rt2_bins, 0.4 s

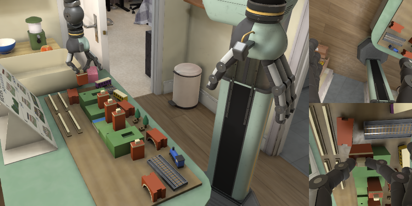R 363 -549 169, 0 0 -100, -95 33 1, 14, tips 0 -17 145, 23 79 144, 0 14 145, -23 79 144. L 562 253 444, 0 0 -100, 0 -100 0, 126, tips 0 76 145, 23 -74 147, 0 -74 147, -23 -74 147. Base. Camera 1055 432 729, -66 -54 -53, -65 76 2

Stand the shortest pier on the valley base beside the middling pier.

0 121 177 125 127 123 125 255 128 128 128 128 127 129 128 129 129 128 127 129 128 128 128 128 128 128 0 128 128 128 128 128 128 128 128 128 128 128 128 128 128 128
